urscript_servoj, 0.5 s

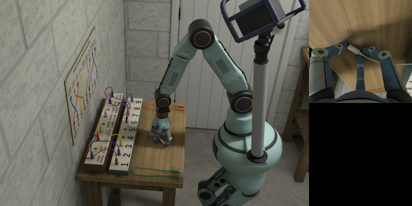R joints -6 21 132 -5 19 58, 335 37 16, 1 -1 -100, 69 -73 2, 34, tips 0 -45 146, 13 8 146, -13 8 147. Torso joints 275. Base. Camera 253 1469 1239, 7 -82 -57, -100 -9 2
servoj([-0.1131, 0.3606, 2.3094, -0.0897, 0.3287, 1.0082])
rq_move(194)
set_thumb([0.000, -0.045, 0.146])
set_index([0.013, 0.008, 0.146])
set_middle([-0.013, 0.008, 0.147])
set_torso([0.275])
set_base([0.000, 0.000, 0.0000])

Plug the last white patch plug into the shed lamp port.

servoj([-0.1138, 0.3623, 2.3105, -0.0985, 0.3243, 1.0173])
rq_move(212)
set_thumb([0.000, -0.044, 0.147])
set_index([0.007, 0.004, 0.146])
set_middle([-0.006, 0.003, 0.145])
